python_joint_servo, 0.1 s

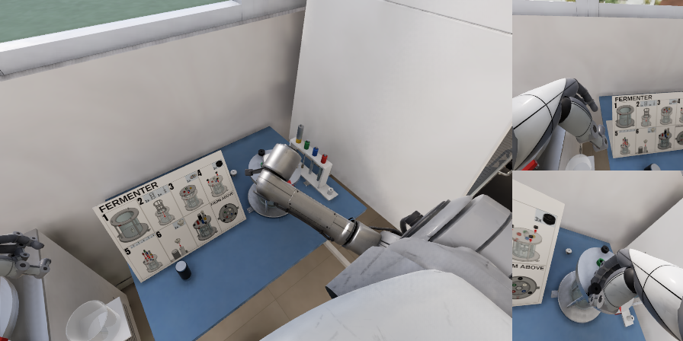R joints 3 30 -17 115 1 -85 56, 539 -378 968, 0 2 -100, 86 -52 -1, 19, tips 16 33 134, 26 68 135, 7 68 135, -11 47 60. L joints 50 80 -85 134 4 -42 132, 538 203 1122, 12 -56 -82, -98 -21 0, 18, tips 16 -27 122, 18 -75 123, 7 -47 80, -11 -43 71. Torso joints 921. Base. Head -34 48. Camera 120 -43 1617, 55 -37 -74, -56 -83 0
right.servo_j([0.056, 0.527, -0.290, 2.005, 0.013, -1.490, 0.981])
right.gripper.move(0.019)
right.move_thumb(0.016, 0.033, 0.134)
right.move_index(0.026, 0.068, 0.135)
right.move_middle(0.007, 0.068, 0.135)
right.move_ring(-0.011, 0.047, 0.060)
left.servo_j([0.873, 1.396, -1.490, 2.342, 0.068, -0.725, 2.307])
left.gripper.move(0.018)
left.move_thumb(0.016, -0.027, 0.122)
left.move_index(0.018, -0.075, 0.123)
left.move_middle(0.007, -0.047, 0.080)
left.move_ring(-0.011, -0.043, 0.071)
torso.move(0.921)
base.move(0.000, 0.000, 0.000)
head.move(-0.592, 0.838)

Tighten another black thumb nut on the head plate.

right.servo_j([0.141, 0.362, -0.272, 1.898, -0.237, -1.747, 1.242])
right.gripper.move(0.004)
right.move_thumb(0.016, 0.042, 0.131)
right.move_index(0.025, 0.064, 0.134)
right.move_middle(0.007, 0.065, 0.134)
right.move_ring(-0.011, 0.046, 0.061)
left.servo_j([0.872, 1.395, -1.490, 2.342, 0.067, -0.725, 2.308])
left.gripper.move(0.017)
left.move_ring(-0.011, -0.044, 0.071)
base.move(0.000, 0.000, 0.001)
head.move(-0.591, 0.838)
